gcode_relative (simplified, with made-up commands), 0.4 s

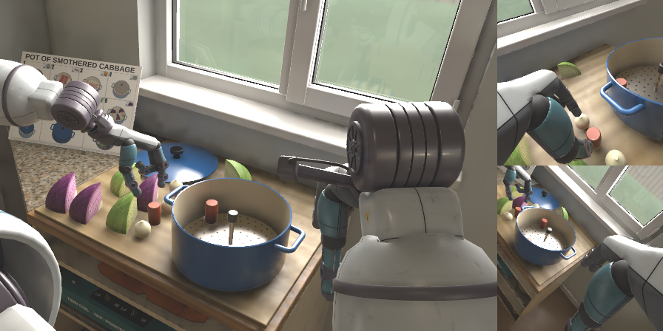R 450 -453 295, 1 0 -100, 92 39 1, 119, tips 21 -14 152, 30 130 154, 6 130 154. L 657 52 113, -9 -33 -94, -97 26 0, 29, tips 21 -24 153, 22 -92 155, 9 -54 93. Base. Camera -23 -551 672, 79 39 -48, 48 -87 9

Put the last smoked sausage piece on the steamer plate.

T2 G91 G1 X-4.7 Y-10.8 Z-29.5 A0.4 B-0.6 C-0.4 S29.2
